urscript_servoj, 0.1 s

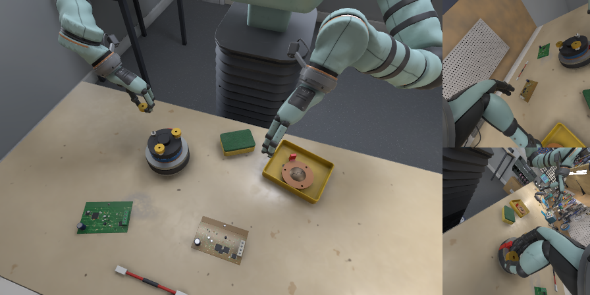R joints 67 73 -73 97 135 -58 -47, 477 -234 882, 0 0 -100, 10 99 0, 17, tips 13 24 104, 18 53 105, 3 55 105. L joints 51 44 -33 115 75 -103 69, 514 131 953, 1 0 -100, -93 35 -1, 81, tips 13 16 100, 18 -95 101, 3 -95 102. Torso joints 241. Base. Camera 851 103 1353, -54 -17 -82, -32 95 2
servoj([1.1733, 1.2752, -1.2791, 1.6951, 2.3587, -1.0142, -0.8120]) # right
rq_move(200) # right
set_thumb([0.013, 0.024, 0.104]) # right
set_index([0.018, 0.053, 0.105]) # right
set_middle([0.003, 0.055, 0.105]) # right
servoj([0.8910, 0.7712, -0.5825, 2.0031, 1.3175, -1.7906, 1.2125]) # left
rq_move(0) # left
set_thumb([0.013, 0.016, 0.100]) # left
set_index([0.018, -0.095, 0.101]) # left
set_middle([0.003, -0.095, 0.102]) # left
set_torso([0.241])
set_base([0.000, 0.000, 0.0000])

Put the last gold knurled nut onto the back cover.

servoj([1.2530, 1.1024, -1.2740, 1.4665, 2.5402, -1.3290, -1.0024]) # right
rq_move(246) # right
set_thumb([0.014, 0.039, 0.099]) # right
set_index([0.017, 0.045, 0.103]) # right
set_middle([0.004, 0.050, 0.103]) # right
servoj([0.8860, 0.7694, -0.5833, 1.9998, 1.3120, -1.7845, 1.2069]) # left
set_index([0.018, -0.096, 0.100]) # left
set_torso([0.243])
set_base([0.000, 0.000, 0.0003])
